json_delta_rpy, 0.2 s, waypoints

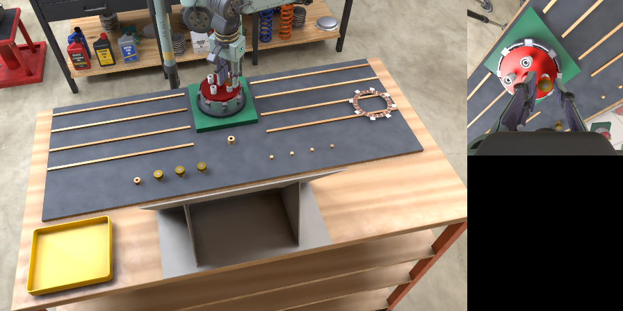R 558 29 140, 0 0 -100, 68 74 0, 30. Base. Camera 1438 -110 926, -60 10 -79, 20 98 -3

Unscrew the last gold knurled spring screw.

{"arm": {"position": {"x": 0.1, "y": 0.0, "z": 0.3}, "rotation": {"roll": 0.0, "pitch": 0.0, "yaw": -30.1}}, "base": {"forward": -0.1, "left": 0.0, "turn_left": 0.0}}
